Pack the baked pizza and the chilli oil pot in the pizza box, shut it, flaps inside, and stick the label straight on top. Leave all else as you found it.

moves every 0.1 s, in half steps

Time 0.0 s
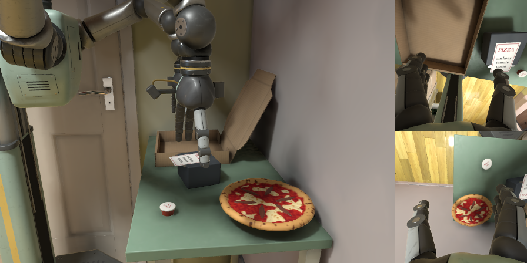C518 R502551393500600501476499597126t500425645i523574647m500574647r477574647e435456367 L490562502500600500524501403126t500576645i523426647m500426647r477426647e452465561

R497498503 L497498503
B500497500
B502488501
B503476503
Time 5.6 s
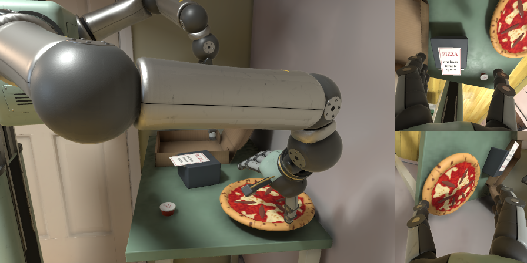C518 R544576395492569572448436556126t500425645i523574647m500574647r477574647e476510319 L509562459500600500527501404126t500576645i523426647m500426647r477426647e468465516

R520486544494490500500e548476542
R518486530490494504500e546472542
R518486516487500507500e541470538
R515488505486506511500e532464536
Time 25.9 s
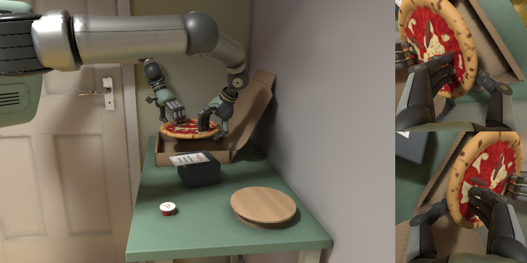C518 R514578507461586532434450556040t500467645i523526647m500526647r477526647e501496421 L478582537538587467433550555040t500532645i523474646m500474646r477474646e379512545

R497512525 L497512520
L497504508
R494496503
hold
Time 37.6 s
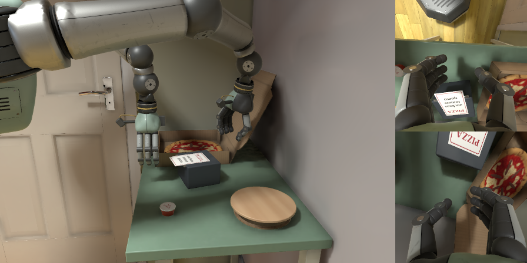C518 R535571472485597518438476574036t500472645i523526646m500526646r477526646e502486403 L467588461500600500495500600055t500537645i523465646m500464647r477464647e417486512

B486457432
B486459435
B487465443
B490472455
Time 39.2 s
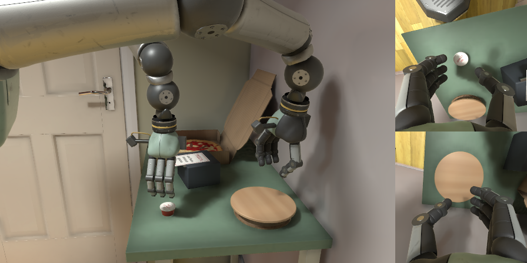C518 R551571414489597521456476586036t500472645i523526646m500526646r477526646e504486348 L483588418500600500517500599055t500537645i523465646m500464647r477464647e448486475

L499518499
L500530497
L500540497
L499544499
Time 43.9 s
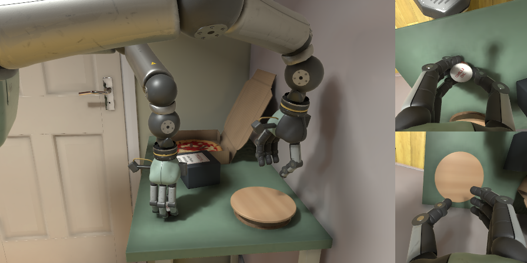C518 R551571413489597522456476586036t500472645i523526646m500526646r477526646e504486348 L483605417500600501517499599031t500526645i523492646m500477646r477493646e451497472

L496482498
L496464504
L494450511500496500500e493468515
L488444531500492500500e484460535
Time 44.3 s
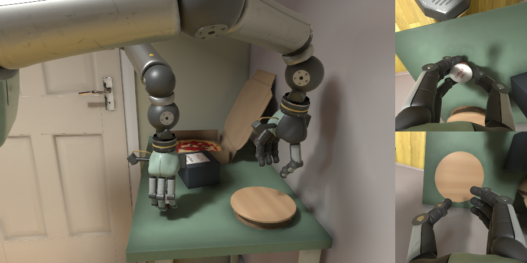C518 R551571413489597522456476586036t500472645i523526646m500526646r477526646e504486348 L483599418500600500516500599030t500525645i523493646m500477647r477494646e450493474

L483442552500488500500e475460552
L478444579500484500500e463466571
L478448598500480500500e450466586
L480456607499478501500e444470583
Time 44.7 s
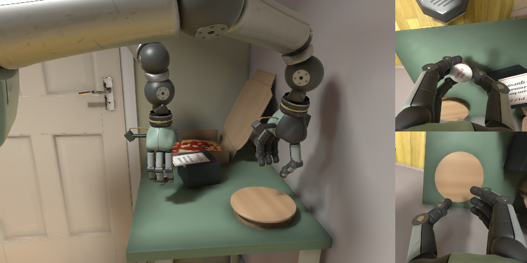C518 R551571413489597522456476586036t500472645i523526646m500526646r477526646e504486348 L479587433500600500504500600030t500525645i523493646m500477647r477494646e442484489

L484462611500476500500
L492470613500476500500
L496476614501476501500
L500482616501474501500
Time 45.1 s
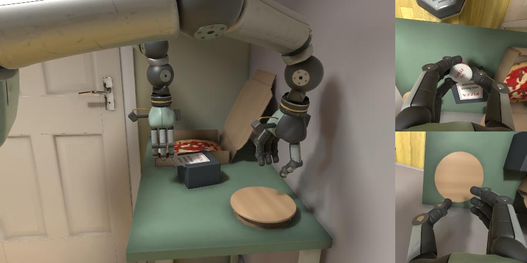C518 R551571414489597522456476586036t500472645i523526646m500526646r477526646e504486348 L477580458500600500486500599030t500525645i523493646m500477647r477494646e428481505

L506488616500474500500
L510494615500476500500e458498534
L514500614500476500500
L520506614501476499500
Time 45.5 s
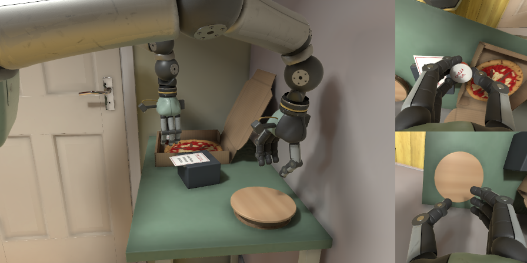C518 R551571414489597521456476586036t500472645i523526646m500526646r477526646e504486348 L480579483500600499468501595030t500525645i523493646m500477647r477494646e418481514

L521512612503476500500
L526518611503476500500
L530524607501478499500
L534530600500480500500
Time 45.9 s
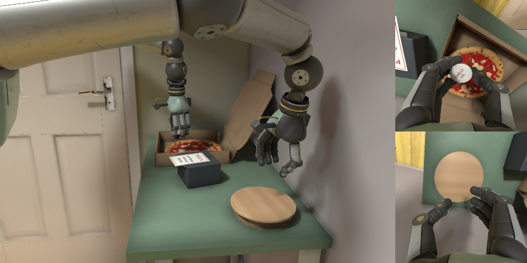C518 R551571414489597521456476586036t500472645i523526646m500526646r477526646e503486348 L484582504500600500453500588030t500525645i523493646m500477647r477494646e416485516

L535530589501482499500
L527526563501486499500e534522478
L517518541501490499500
L508506520
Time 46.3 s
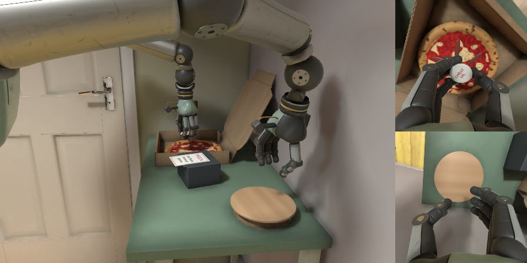C518 R551571414489597521456476586036t500472645i523526646m500526646r477526646e504486348 L491589522500600499442500582030t500525645i523493646m500477647r477494646e422490513

hold
hold
hold
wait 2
L499498496i500501500m500506499r500501500
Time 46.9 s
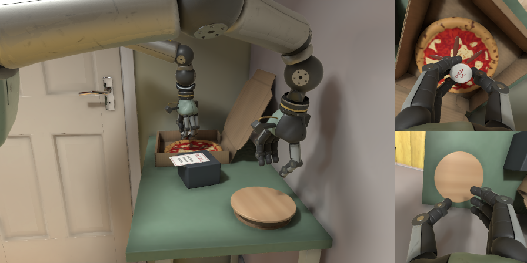C518 R551571414489597521456476586036t500472645i523526646m500526646r477526646e504486348 L492589523500600500442500581030t500525645i523493646m500477647r477494646e422490513

hold
L499498496
hold
L497498497
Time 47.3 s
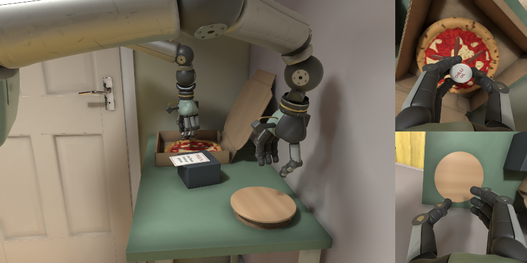C518 R551571414489597521456476586036t500472645i523526646m500526646r477526646e504486348 L492589523500600500442500581030t500525645i523493647m500477647r477494647e422490513

hold
L497502497
L499512499
L499528499
L497542497
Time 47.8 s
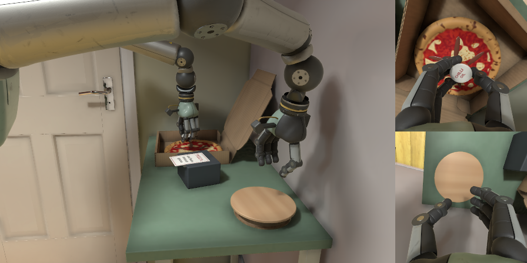C518 R551571414489597521456476586036t500472645i523526646m500526646r477526646e504486348 L492593523500600500442500581030t500525645i523493647m500477647r477494647e423492512

L497546497
L499540499
L499530499
L499518499
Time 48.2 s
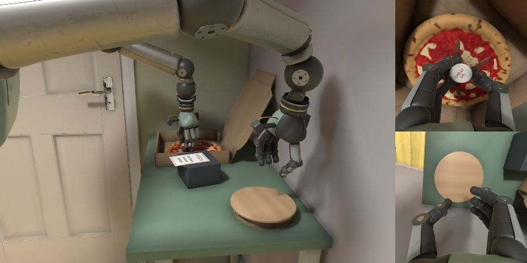C518 R551571414489597521456476586036t500472645i523526646m500526646r477526646e504486348 L492602522500600500442500582030t500525645i523493647m500477647r477494647e425497512

L496508498
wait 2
Lt500495499m500505499r500501500
Lt500498500i500501500m500502500r500501500
Lt500501500i500499500m500499500r500499500
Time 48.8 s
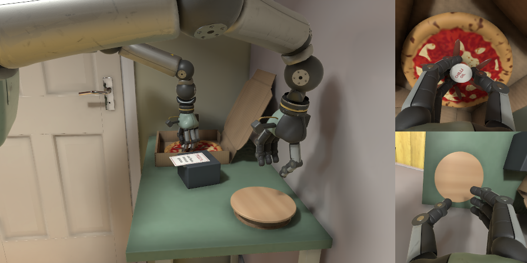C518 R551571414489597521456476586036t500472645i523526646m500526646r477526646e504486348 L492603522500600500442500582032t500526645i523492647m500476647r477493647e425498512

hold
Lt500501500i500498500m500499500r500498500
Lt500502500i500498500m500498500r500498500
Lt500504500i500496500m500496500r500496500
Lt500509500i500489500m500492500r500490500
Lt500514500i500481500m500488500r500482499
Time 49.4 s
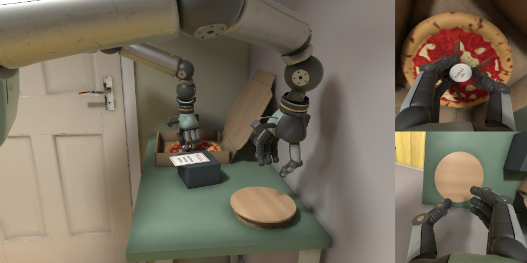C518 R551571414489597521456476586036t500472645i523526646m500526646r477526646e504486348 L492603522500600500442500582039t500529644i523487646m500473646r477487646e425498512

Lt500518500i500473499m500483500r500473499
Lt500521499i500475498m500481499
Lt500518499i500475497m500483499r500486500
Lt500513499i500491500r500495501
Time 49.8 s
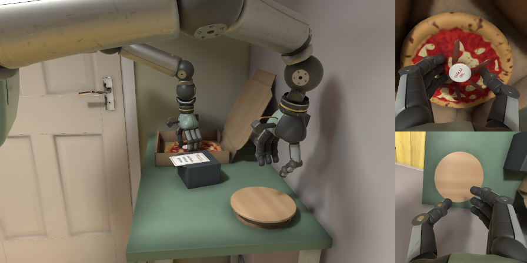C518 R551571414489597521456476586036t500472645i523526646m500526646r477526646e504486348 L492603522500600500442500582077t500549644i523458644m500454646r477465646e425498512

Lt500497501i500501502m500502501
L499498499t500491501r500499501
L497498500t500487501m500511501
L497496500t500494500i500504500m500505500
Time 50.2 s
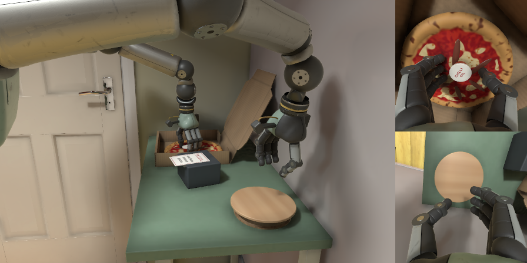C518 R551571414489597521456476586036t500472645i523526646m500526646r477526646e504486348 L492603522500600500442500582066t500543645i523461647m500459647r477464647e425498512

L496488501t500495500m500505500
L496474498i500501500m500501500r500501500
L496448498t500489499i500505500m500506500r500506500
L496428498t500499500i500501500m500501500r500499500
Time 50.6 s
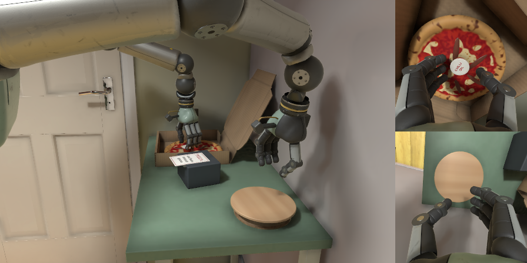C518 R551571414489597521456476586036t500472645i523526646m500526646r477526646e504486348 L492595523500600500442500581056t500537645i523464646m500463647r477467647e423495513

L499420499t500497500i500502500m500502500r500501500
L499428499t500502500i500499500r500497500e504462490
L499454499e503472492
hold
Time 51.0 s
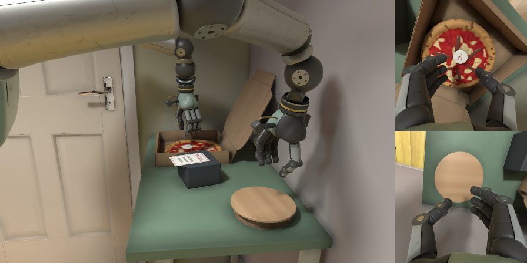C518 R551571414489597521456476586036t500472645i523526646m500526646r477526646e504486348 L492583523500600500442500581056t500537645i523464646m500464647r477465647e421486513

hold
hold
hold
B500501500
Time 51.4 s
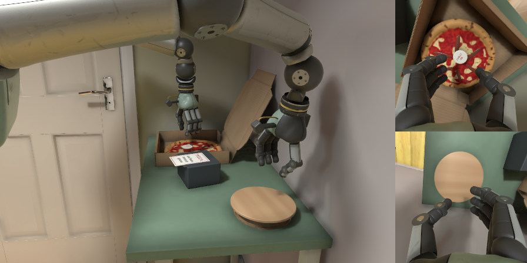C518 R551571414489597521456476586036t500472645i523526646m500526646r477526646e504486348 L492583523500600500442500581056t500538645i523464646m500464647r477464647e421486513

B503509499
B508523499
B512537498
B514544498
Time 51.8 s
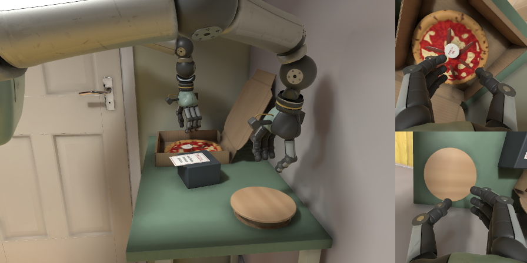C518 R550571424489597522456475586036t500472645i523526646m500526646r477526646e502486357 L491583533500600500443500582056t500538645i523464646m500464647r477464647e421486521

B513541498
B509529499
B504512500
hold
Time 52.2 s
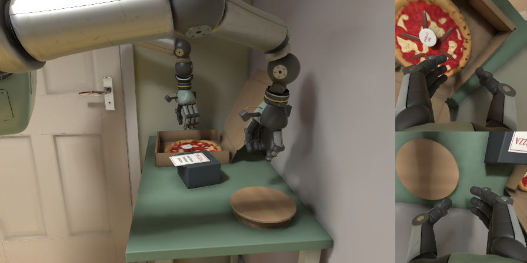C518 R548571437489597521456477587036t500472645i523526646m500526646r477526646e500486370 L489584546500600499442501582056t500538645i523464646m500464647r477464647e419486535

L500490483
hold
hold
hold
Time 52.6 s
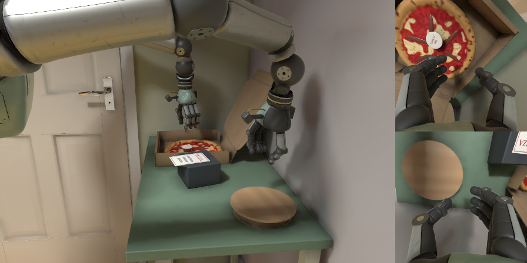C518 R549571433489597522456476587036t500472645i523526646m500526646r477526646e500486369 L490583543500600500443500582056t500538645i523464646m500464647r477464647e420486534

hold
hold
hold
hold
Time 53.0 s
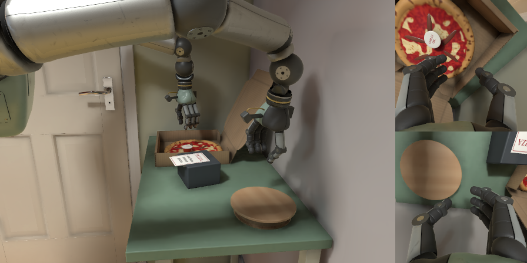C518 R548571434489597522456476587036t500472645i523526646m500526646r477526646e500486369 L490583544500600500443500582056t500538645i523464646m500464647r477464647e419486534

R498492513502498496500 L500486503503508497500t500498500i500502500m500502500r500502500
R498484532504496490500 L503474509507520496500t500495500i500505500m500505500r500505500
R499472557507496485500 L507452516513534493500t500492500m500508500
R500462575510494479500 L509436519516544490500t500495500i500505500m500505500r500505500
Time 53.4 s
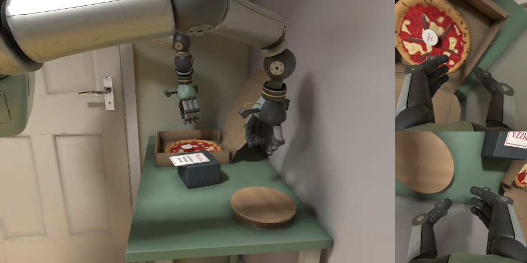C518 R549567443497597525452476585036t500472645i523526646m500526646r477526646e500485370 L492576546505600506459496591047t500533645i523468646m500469647r477468647e418482535

R499454589512492475500 L512424522517552489500t500495500i500505500m500505500r500505500
R500454593512490472500 L512422524520556489500t500495500i500505500m500504500r500505500
R503454596512490472500 L515420524522558488500t500498500i500501500m500501500r500501500
R502456595513492473500 L513422526520556489500t500489498i500505499m500506499r500506499e469470508
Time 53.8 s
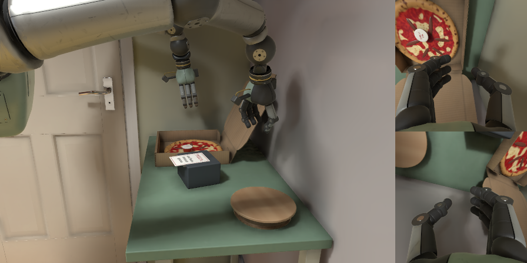C518 R550558461512594532443480580036t500472645i523526646m500526646r477526646e499481376 L495561551516598515493486599039t500530645i523472646m500472647r477472647e411472536

R502454595513492473500 L515420527520558489500t500498500i500502500m500502500r500502500
R502454592513492473500 L513420526522558488500t500493498i500504499m500504499r500504499e464480512
R502458581512492475500 L515420524520558486500t500502501i500500501m500499501r500499501e463488516
R501466568510492479500 L515422524519556488500m500499500r500499500
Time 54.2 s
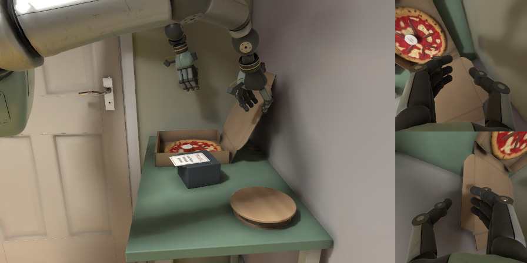C518 R551548483528586543434485574036t500472645i523526646m500526646r477526646e496479385 L499542558534592518538469587032t500525644i523475646m500475646r477475647e402467539

R502476545509496486500 L513424526520554489500
R501488521504498493500 L512430522519552491500
R500496503 L511444514514540492500
R499498499501500499500 L505464509510524493500t500501500
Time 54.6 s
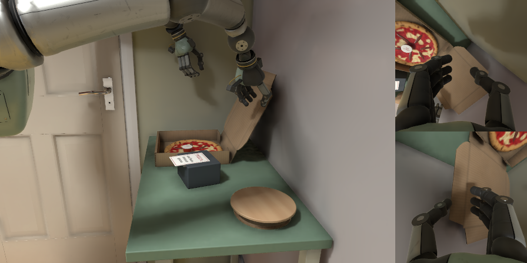C518 R552546489531583545432486572036t500472645i523526646m500526646r477526646e495479389 L502529563546588516561456566035t500527645i523474647m500474646r477474646e395463540

L501482501504512496500
hold
hold
hold
hold
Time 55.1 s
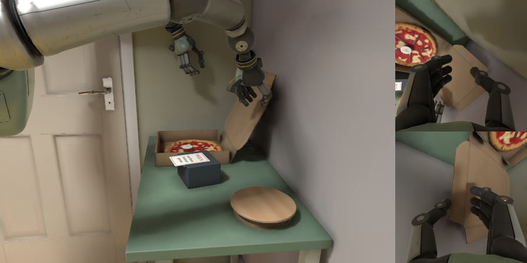C518 R552546489532583546432486572036t500472645i523526646m500526646r477526646e495479388 L503528563547587515563455564036t500528645i523474647m500474646r477474646e394463541

R497498494
R499498493
hold
hold
R499500496
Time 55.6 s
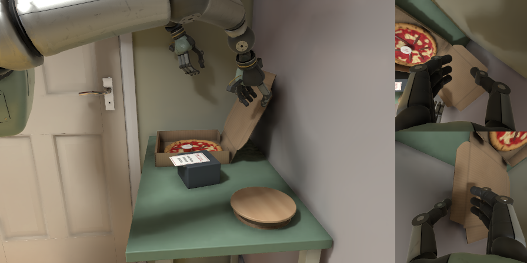C518 R552546488532583546432486572036t500472645i523526646m500526646r477526646e495479388 L503528563547587515563455564036t500528645i523474647m500474646r477474646e394463541

hold
hold
R507504499
R517510500500500503500
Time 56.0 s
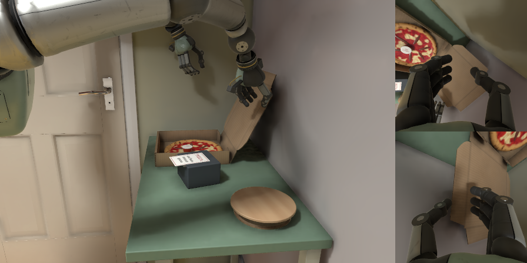C518 R552546488532583546432486572036t500472645i523526646m500526646r477526646e495480388 L502528563547587515563455564036t500528645i523474647m500474646r477474646e394463541

R525518503
R532520508500498503500
R524516513
R509508519499498499500
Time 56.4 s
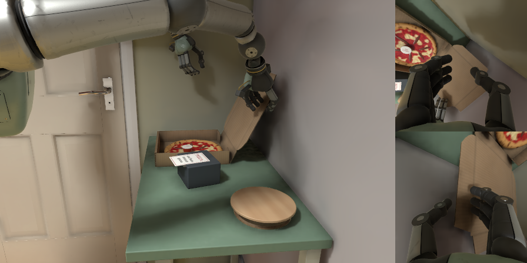C518 R558551491529584546432484572036t500472645i523526646m500526646r477526646e493484396 L503528563547587515563455564036t500528645i523474647m500474646r477474646e394463541

R494500520497496497500
R480494519496494493500r500499500
R459486509493490487500e496476498
R441480496489488483500
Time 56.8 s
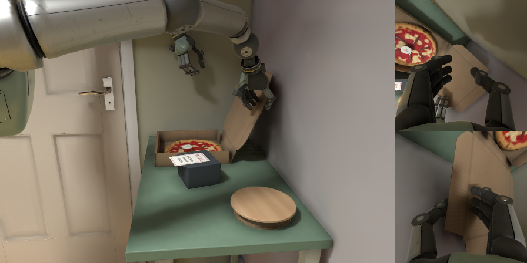C518 R555550495531584544428491569037t500471645i523526646m500526646r477526646e491482399 L503528563547587515563455564036t500528645i523474647m500474646r477474646e394463541

R431474488489488480500
R430474490489488480500
R428476491489488480500
R431478491488488481500
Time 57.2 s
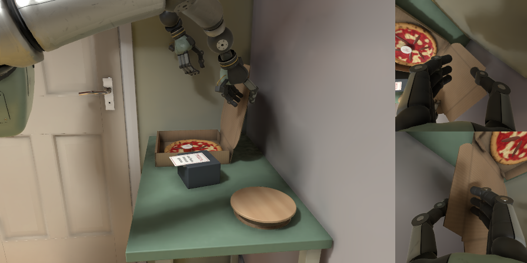C518 R540545493540582540422508562036t500472645i523526646m500526646r477526646e491473393 L502528563547587515563455564036t500528645i523474647m500474646r477474646e394463541

R435484490489488486500t500501499
R435488490493488490500e490474498
R437488489495490491500t500502499
R437490489493490493500t500501500
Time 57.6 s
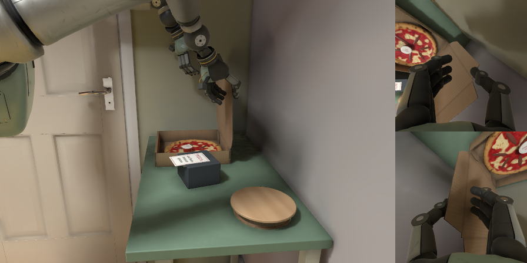C518 R526542492545580539418520554036t500473644i523526646m500526646r477526646e489466391 L503528563547587515563455564036t500528645i523474647m500474646r477474646e394463541

R435492490494490494500
R439490491494490494500
R451492492496492496500
R463494493497494497500
